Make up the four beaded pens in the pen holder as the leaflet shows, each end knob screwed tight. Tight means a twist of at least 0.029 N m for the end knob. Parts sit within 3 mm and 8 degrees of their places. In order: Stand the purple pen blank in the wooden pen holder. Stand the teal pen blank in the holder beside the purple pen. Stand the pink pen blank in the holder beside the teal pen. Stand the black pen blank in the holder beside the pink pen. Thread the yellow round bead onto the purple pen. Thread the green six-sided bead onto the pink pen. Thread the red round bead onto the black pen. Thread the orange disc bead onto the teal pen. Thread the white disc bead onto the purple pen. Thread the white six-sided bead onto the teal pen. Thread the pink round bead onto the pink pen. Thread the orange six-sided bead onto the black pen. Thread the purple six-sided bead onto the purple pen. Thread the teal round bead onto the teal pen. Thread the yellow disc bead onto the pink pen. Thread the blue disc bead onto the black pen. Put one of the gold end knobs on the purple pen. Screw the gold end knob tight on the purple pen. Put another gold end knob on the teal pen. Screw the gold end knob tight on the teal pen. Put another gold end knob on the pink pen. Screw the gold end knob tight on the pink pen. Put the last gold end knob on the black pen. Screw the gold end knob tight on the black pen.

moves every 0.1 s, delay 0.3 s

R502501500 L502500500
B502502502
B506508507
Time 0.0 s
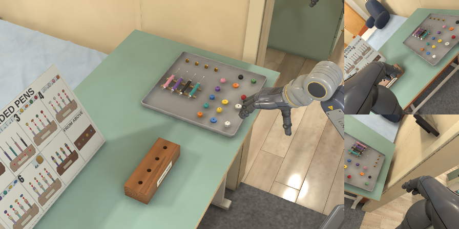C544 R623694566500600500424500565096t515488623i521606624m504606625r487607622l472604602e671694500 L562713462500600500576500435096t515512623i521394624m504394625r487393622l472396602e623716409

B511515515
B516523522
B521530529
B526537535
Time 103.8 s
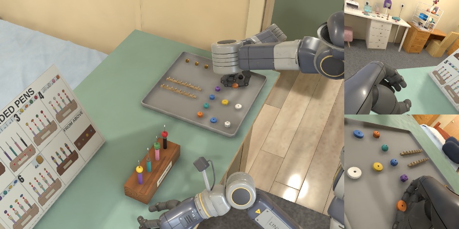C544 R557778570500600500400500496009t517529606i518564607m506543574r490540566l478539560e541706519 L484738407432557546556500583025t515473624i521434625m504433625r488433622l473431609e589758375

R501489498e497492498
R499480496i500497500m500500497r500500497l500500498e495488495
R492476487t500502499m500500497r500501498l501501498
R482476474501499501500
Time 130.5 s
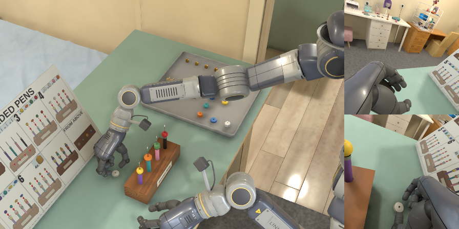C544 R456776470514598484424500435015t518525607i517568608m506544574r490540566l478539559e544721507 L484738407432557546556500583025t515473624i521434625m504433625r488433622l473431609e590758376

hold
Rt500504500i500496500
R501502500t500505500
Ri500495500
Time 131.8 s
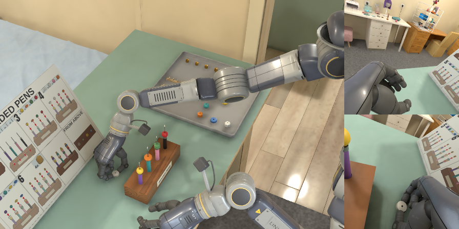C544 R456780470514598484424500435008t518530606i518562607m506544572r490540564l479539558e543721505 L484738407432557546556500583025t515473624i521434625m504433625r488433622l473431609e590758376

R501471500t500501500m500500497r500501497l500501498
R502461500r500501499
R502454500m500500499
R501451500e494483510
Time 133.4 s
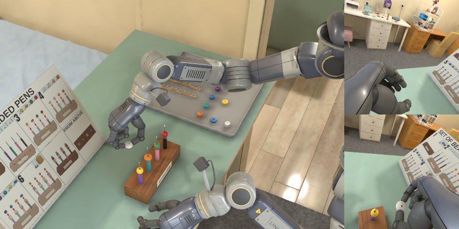C544 R471736459507598480407500464008t518531607i518562608m506544567r490541560l479540554e548722518 L484738407432557546556500583025t515473624i521434625m504433625r488433622l473431609e590758376

R503501498i501496499
Rt500502499
Rm500500501l500500501
R501501500r500500501
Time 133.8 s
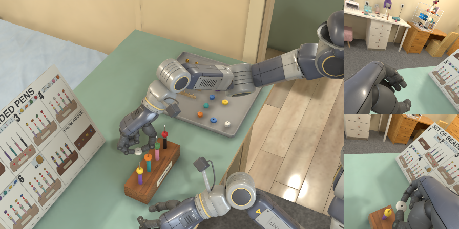C544 R476736454505598480403500476007t518531606i518562608m506544566r490542559l479540554e550726517 L484738407432557546556500583025t515473624i521434625m504433625r488433622l473431609e590758376

R502506495502500500500
R503511491505500499500
R502511492
R502510495502500500500
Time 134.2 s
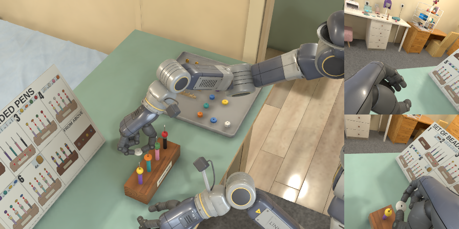C544 R476737454505598480403500476007t518531607i518562608m506544567r490542560l478541554e550726517 L484738407432557546556500583025t515473624i521434625m504433625r488433622l473431609e590758376

R502509499
R501509500
R501511501
R501514502
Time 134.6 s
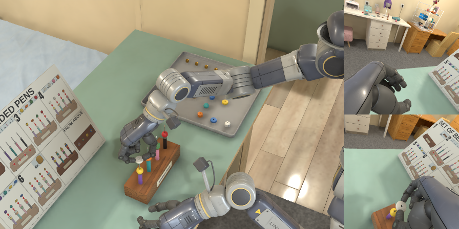C544 R477741451506599485403503476007t518531607i518562608m506544567r490542560l478541554e550726515 L484738407432557546556500583025t515473624i521434625m504433625r488433622l473431609e590758376

R500516503
R500516503
R501510502
R501504501
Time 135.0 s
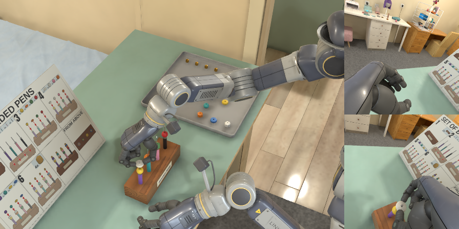C544 R477745452506599485403502476007t518531607i518562608m506544567r490542560l478541554e551729515 L484738407432557546556500583025t515473624i521434625m504433625r488433622l473431609e590758376

hold
hold
Rt500501499i500497499m500500501
Ri500499500m500500501
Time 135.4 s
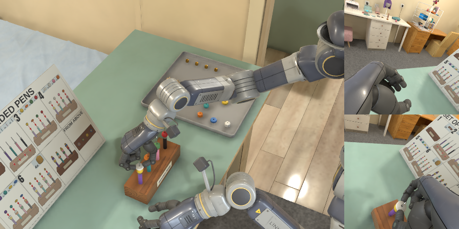C544 R477750453506599485403502476007t518531607i518562608m506544567r490542560l478541554e553731515 L484738407432557546556500583025t515473624i521434625m504433625r488433622l473431609e590758376

Rt500499500i500501500m500500499
Rt500497500i500502500m500500499
Rt500496500i500503499
Rt500495501i500504499
Rt499497500i499505500m500500503r500500502l500500502
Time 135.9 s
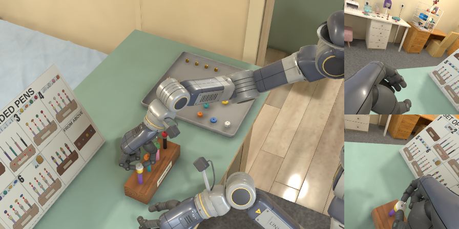C544 R477750453506599485403502476008t518531606i518563609m506544568r490542560l478541554e553731515 L484738407432557546556500583025t515473624i521434625m504433625r488433622l473431609e590758376

Ri499503500m500500505
R501499500m500500506
R501492500r500500502l500500502
R501483500
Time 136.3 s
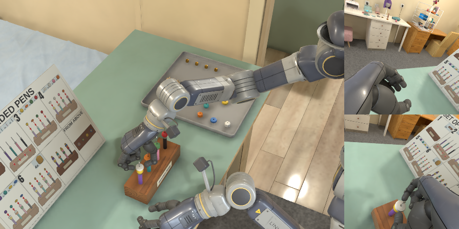C544 R477750453506599485403502476015t518525607i518567608m506544567r490542561l478541555e553731515 L484738407432557546556500583025t515473624i521434625m504433625r488433622l473431609e590758376

R501473500m500500501r500500502
R501466500m500500501l500499501e485480501
R501470500r500499502e487481501
R501480500l501499502e491486500
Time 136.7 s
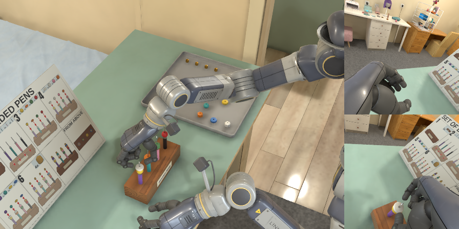C544 R477746452506599485403502476016t517525606i517569608m506544573r490542563l478541557e552729515 L484738407432557546556500583025t515473624i521434625m504433625r488433622l473431609e590758376

R502490500l501499501
hold
hold
hold
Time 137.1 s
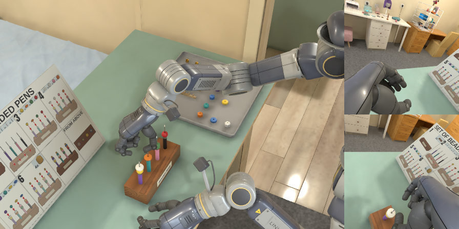C544 R477735452506599485403502476016t517525606i517569608m506544574r490541565l478540558e547722515 L484738407432557546556500583025t515473624i521434625m504433625r488433622l473431609e590758376

Rt500500501i500501502
Rt501494509i499508511
Rt500481517i497522517
Rt499470516i498530514
Rt500470508i500524505
Rt498480501i501514499
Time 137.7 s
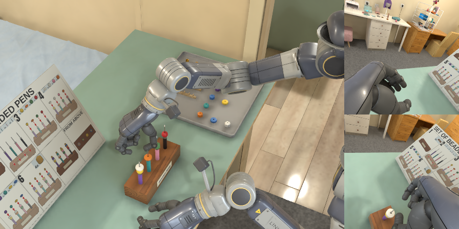C544 R477733452506599485403502476018t517524609i517571612m506544574r490541566l479539559e547722515 L484738407432557546556500583025t515473624i521434625m504433625r488433622l473431609e590758376

Rt498491498i501506498
Rt498497499
Ri500503499
hold
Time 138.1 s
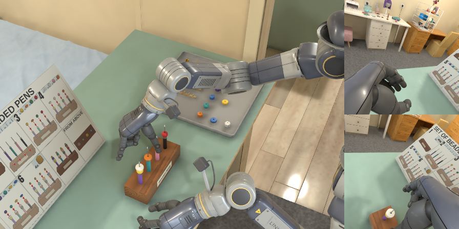C544 R477733452506599485403502476066t517491624i515600625m506544574r490541566l479539559e547722515 L484738407432557546556500583025t515473624i521434625m504433625r488433622l473431609e590758376

Rt500503501i500498501
R506500506501498501500t500511501i500489501
R515500514501496501500t500511501
R525501524501493501500t500512500i500487500
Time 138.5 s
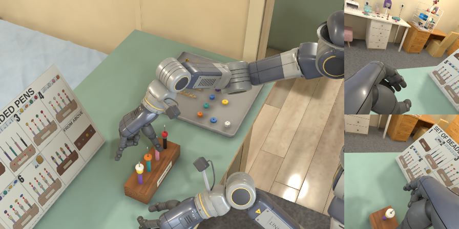C544 R477733452506599485403502476071t515488623i515604624m506544574r490541566l479539559e547722515 L484738407432557546556500583025t515473624i521434625m504433625r488433622l473431609e590758376

R534501533501489501500t500511500i500489500
R539501538502488501500t500512500i500488500
R540501539502488501500t500513500i500488500
R540501539502487501500t500512500i500488500e531513524
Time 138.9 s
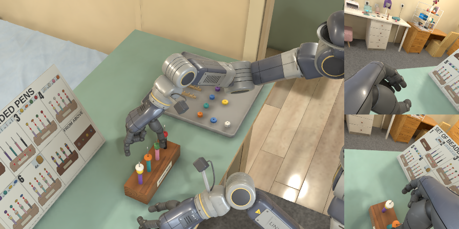C544 R481733456506599486404502472055t515499625i515594625m506544574r490541566l479539559e551725520 L484738407432557546556500583025t515473624i521434625m504433625r488433622l473431609e590758376

R540501539502487502500t500510500i500488500e533512522
R540504538502487501500t500509500i500493500e535513518
R540507538502487501500t500509500i500495500
R539514537502487501500t500500499i500497500
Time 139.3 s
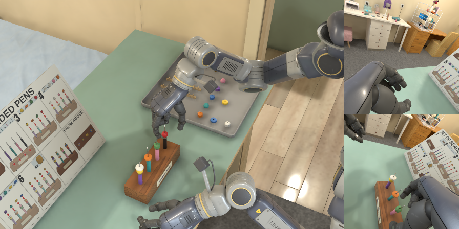C544 R497733473505599489410500456034t515513624i515579625m506544574r490541566l479539559e565733530 L485738407432557546556500583025t515473624i521434625m504433625r488433622l473431609e590758376

R537521536502486501500t500499500i499499500
R535527533502486501500t500501500i500499500
R533532531502487501500t500507500i500495499m500500499r500500499l500500499
R532535530502487501500t500504500i500498500m500500501r500500501l500500501e541513491
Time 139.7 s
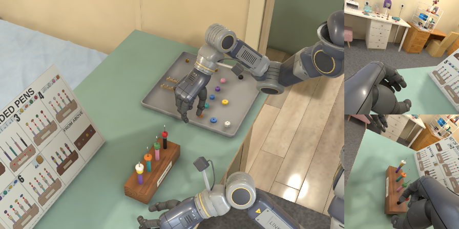C544 R514735489503600493421499439018t515524625i515570626m506544574r490541566l479539559e582740535 L484738407432557546556500583025t515473624i521434625m504433625r488433622l473431609e590758376

R531536530502487501500t500503499i500495499m500500499r499500500l501500500e543505499
R531535530502488501500t500499500i500501500m500500501r500500501l500500501e543499503
R531534529502488501500e537500498
R526529524502490501500t500499501e525502493
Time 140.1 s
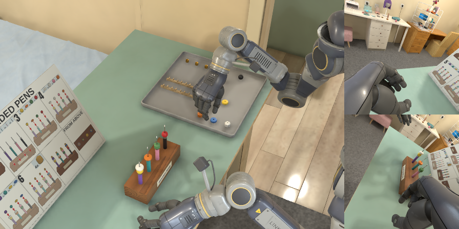C544 R529747504502600496434498425014t515526624i515567625m506544574r490541565l479539559e601749530 L484738407432557546556500583025t515473624i521434625m504433625r488433622l473431609e590758376

R518521517501493501500
R511512510501496500500
hold
hold
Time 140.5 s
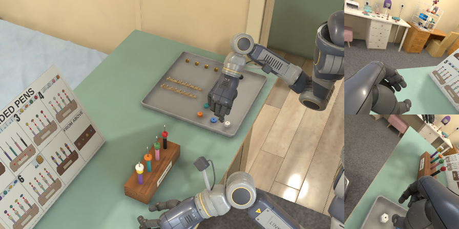C544 R543763517500600499450499413014t515526624i516567625m506544574r490540566l479539560e617750528 L485738407432557546556500583025t515473624i521434625m504433625r488433622l473431609e590758376

R500508498
R500515498501499499500
R501517498
R501514499
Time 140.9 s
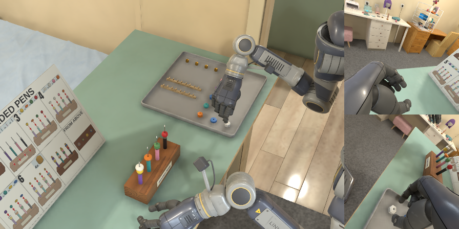C544 R545766520500600500453500412014t515526625i516567625m506544575r490540566l478539560e619750526 L484738407432557546556500583025t515473624i521434625m504433625r488433622l473431609e590758376

R501509499
hold
hold
Rt500506499i499497500
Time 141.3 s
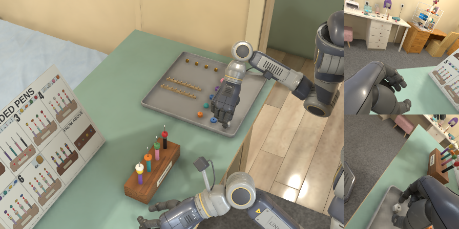C544 R545772520501600500454501411014t515526625i516567625m506544575r490540566l478539560e620752523 L484738407432557546556500583025t515473624i521434625m504433625r488433622l473431609e590758376

Rt500507499i500497500
Rt500506500i500496501
Rt500504500i500496500
Rt500503500i500495500
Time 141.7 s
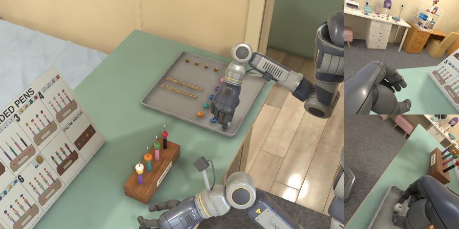C544 R545773520501600500454501411011t515528624i515566625m506544575r490540566l478539560e620752522 L484738407432557546556500583025t515473624i521434625m504433625r488433622l473431609e590758376

Rt500504500i501493500
Rt500503499i500496499m500500499r500500499l500500499
Rt501505498i501495498m500500497r500500497l501500497
R501499500
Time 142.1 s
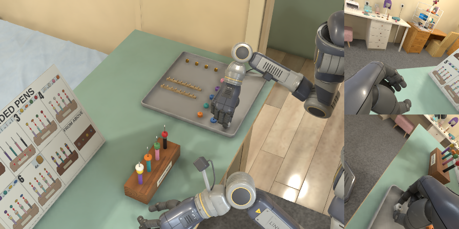C544 R545773520501600500454501411005t515533625i515562626m506544575r490540566l479539560e620752522 L484738407432557546556500583025t515473624i521434625m504433625r488433622l473431609e590758376

R501490499t501508498i501493498m500500497r500500497
R499480498500501501500m500500497r500500497l500500498
R492473491500505500500
R484469484500509500500t500506499m500500497r499501498l500501498
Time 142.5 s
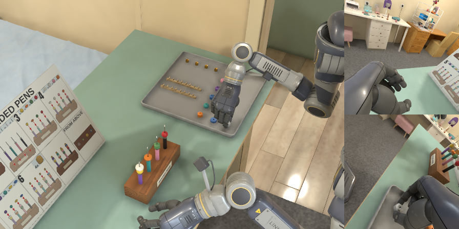C544 R545772520501600500454501411005t515533624i516561625m506544572r491540564l479539557e620752522 L484738407432557546556500583025t515473624i521434625m504433625r488433622l473431609e590758376

R477467478500512500500
R473466475500514500500e473487524
R471465473500515501500e468484525
R471465472500516501500e463482523
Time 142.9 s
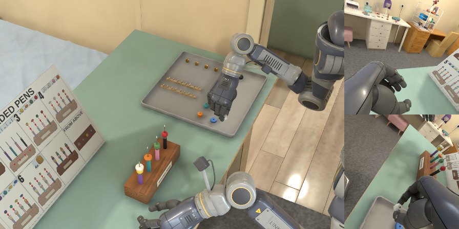C544 R541761516500600501448501415004t515533624i515561626m507544569r490541561l479539555e616750528 L485738407432557546556500583025t515473624i521434625m504433625r488433622l473431609e590758376

R471466472499516500500
R470467472499516500500
R468472470500516501500
R466477467500517501500
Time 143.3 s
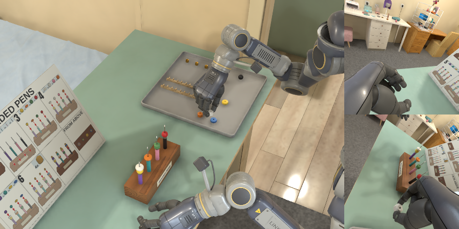C544 R527744504501600501428501430005t515533625i515561626m507544568r490541561l479540555e602743539 L484738407432557546556500583025t515473624i521434625m504433625r488433622l473431609e590758376

R464485465499517501500
R462492464499516501500
R461498464500516500500e456480483
R461501465500516500500
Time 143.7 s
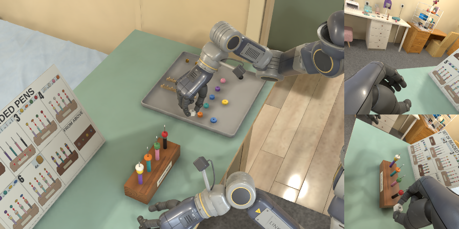C544 R512732490501600501414501450005t515533625i515561626m507544568r490541560l479540555e580733543 L484738407432557546556500583025t515473624i521434625m504433625r488433622l473431609e590758376

R462503465500516501500
R464503466500515501500
R472502474500512501500
R481502483500508501500
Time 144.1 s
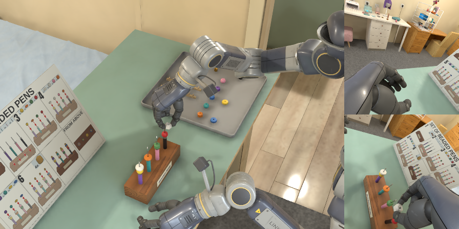C544 R494731475501600500404501472005t515533625i515561626m507544568r490541560l479540555e561724535 L484738407432557546556500583025t515473624i521434625m504433625r488433622l473431609e590758376

R491502493
R498502499
R501502501500501500500
hold
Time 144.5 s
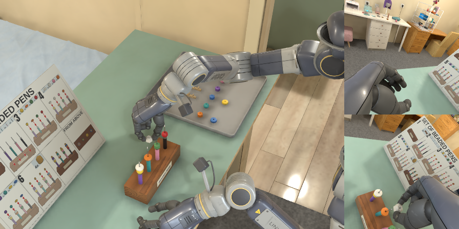C544 R483731464501600500401501486005t515533625i515561626m507544568r490541560l479540555e549719524 L484738407432557546556500583025t515473624i521434625m504433625r488433622l473431609e590758376

hold
hold
hold
hold
R502501501
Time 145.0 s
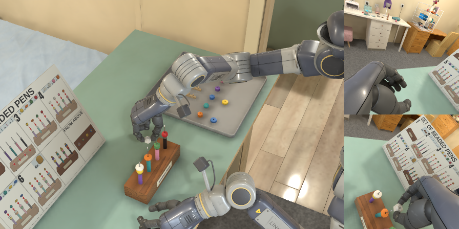C544 R483731464501600500401501487005t515533625i515561626m507544568r490541561l479540555e549719523 L484738407432557546556500583025t515473624i521434625m504433625r488433622l473431609e590758376

hold
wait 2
R499507501499500499500
R498513502498500498500
R499513502498500498500
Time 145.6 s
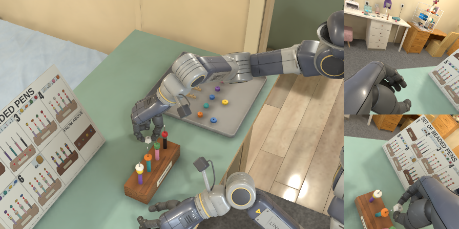C544 R483732464501600500401501487005t515533625i515561626m507544568r490541561l479540555e549719524 L484738407432557546556500583025t515473624i521434625m504433625r488433622l473431609e590758376

R500511501498500499500t501507498i501494499m500500499r500500499l500500499e503503503
R500510500
R501510500
R502514499
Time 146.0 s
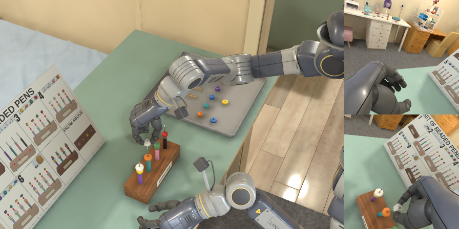C544 R482736465503600498401503487005t515533625i515561626m507544568r490541561l479540555e550721524 L484738407432557546556500583025t515473624i521434625m504433625r488433622l473431609e590758376

R502518498
R501519498
R501516499
R501510500
